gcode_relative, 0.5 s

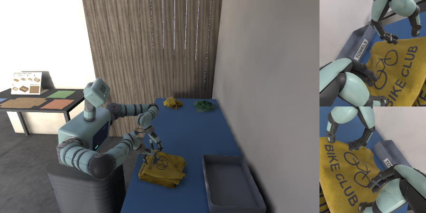R 447 -45 119, 0 0 -100, 93 37 0, 30, tips 13 18 105, 18 60 105, 4 60 105. L 449 75 119, 0 0 -100, -92 38 0, 30, tips 12 -18 104, 18 -61 105, 3 -60 105. Base. Camera 692 -826 848, -21 88 -42, 98 22 -2

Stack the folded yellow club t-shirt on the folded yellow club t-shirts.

T1 G91 G1 X6.4 Y1.2 Z-44.5 A0.0 B0.0 C0.0 S30.0
T2 G91 G1 X5.7 Y1.8 Z-44.3 A0.0 B0.0 C0.0 S30.0
